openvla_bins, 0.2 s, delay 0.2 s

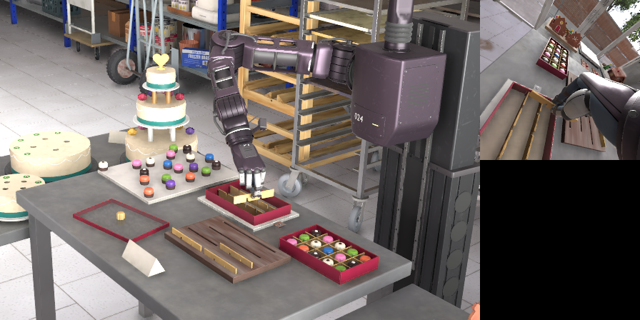R 35 75 1858, 2 93 36, 42 32 -85, 0, tips 12 31 105, 19 43 106, 5 44 105, -8 34 54, -18 33 49. Base. Camera 828, 3 -93 -37

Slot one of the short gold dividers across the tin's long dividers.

134 132 135 128 123 126 0 128 128 128 128 128 128 128 128 128 128 128 128 128 128 128 128 128 128
